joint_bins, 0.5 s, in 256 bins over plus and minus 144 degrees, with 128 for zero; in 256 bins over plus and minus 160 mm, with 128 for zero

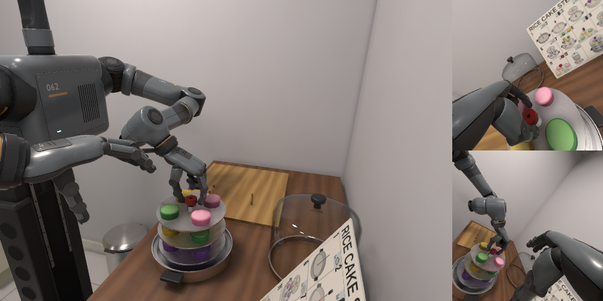R joints -7 46 35 130 109 -80 -34, 435 -291 331, 25 44 -86, 44 74 51, 96, tips 17 -13 122, 29 106 123, 6 107 125, -18 107 121. L joints 64 35 -80 122 30 -98 105, 475 -45 178, 3 0 -100, -99 -12 -3, 22, tips 17 -20 123, 26 -73 125, 6 -43 74, -13 -40 66. Torso joints 762. Base. Camera 706 -626 544, -22 91 -35, 97 24 1

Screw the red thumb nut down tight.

128 128 128 128 128 128 128 255 128 128 128 128 128 128 128 128 128 128 128 128 128 128 128 128 128 128 128 59 128 128 128 128 128 128 128 128 128 128 128 128 128 128 128 128
